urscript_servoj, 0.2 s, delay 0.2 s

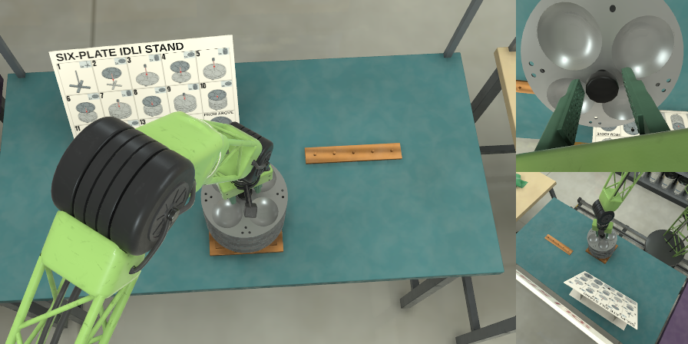R joints -7 48 106 0 26 -56, 841 97 194, 0 0 -100, -90 44 0, 49. Torso joints 873. Base. Camera 505 -193 1497, 28 21 -93, 62 -78 1
servoj([-0.1240, 0.8403, 1.8521, -0.0021, 0.4471, -0.9850])
rq_move(136)
set_torso([0.873])
set_base([0.000, 0.000, 0.0000])

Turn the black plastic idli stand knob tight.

servoj([-0.1235, 0.8408, 1.8519, -0.0001, 0.4473, -1.2064])
rq_move(197)
